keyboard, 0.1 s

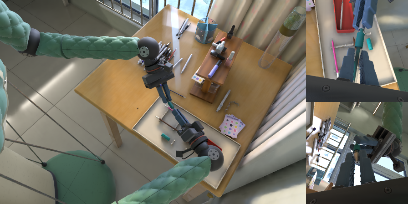R 102 779 387, -52 2 85, -57 -76 -32, 11. L 66 778 447, 37 71 -60, -86 0 -52, 11. Base. Camera 1682, 1 87 49, 100 -2 0

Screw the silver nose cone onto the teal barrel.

R> w1 k6 j10 x10 L> x11
